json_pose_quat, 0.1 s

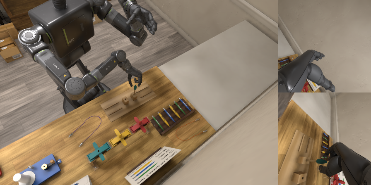R 476 71 163, 34 -35 -87, 72 70 0, 18, tips 15 23 124, 15 69 126, 7 43 74, -10 40 66, -21 39 59. L 442 101 589, 51 -86 1, -86 -51 4, 96, tips 15 12 123, 21 -106 124, 4 -106 125, -13 -107 122, -28 -104 102. Base. Camera 801 -465 1142, -24 45 -86, 78 61 10
{"right": {"position": [0.476, 0.071, 0.163], "rotation": [0.232, 0.377, 0.891, -0.100], "gripper": 0.018, "thumb": [0.015, 0.023, 0.124], "index": [0.015, 0.069, 0.126], "middle": [0.007, 0.043, 0.074], "ring": [-0.010, 0.040, 0.066], "little": [-0.021, 0.039, 0.059]}, "left": {"position": [0.442, 0.101, 0.589], "rotation": [0.366, 0.617, -0.334, 0.611], "gripper": 0.096, "thumb": [0.015, 0.012, 0.123], "index": [0.021, -0.106, 0.124], "middle": [0.004, -0.106, 0.125], "ring": [-0.013, -0.107, 0.122], "little": [-0.028, -0.104, 0.102]}, "base": [0.000, 0.000, 0.000]}

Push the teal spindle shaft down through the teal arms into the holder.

{"right": {"position": [0.480, 0.066, 0.152], "rotation": [0.227, 0.377, 0.892, -0.101], "gripper": 0.011, "thumb": [0.015, 0.027, 0.124], "index": [0.015, 0.062, 0.126], "ring": [-0.010, 0.040, 0.065], "little": [-0.022, 0.039, 0.059]}, "left": {"position": [0.442, 0.101, 0.590], "rotation": [0.365, 0.617, -0.334, 0.611]}}
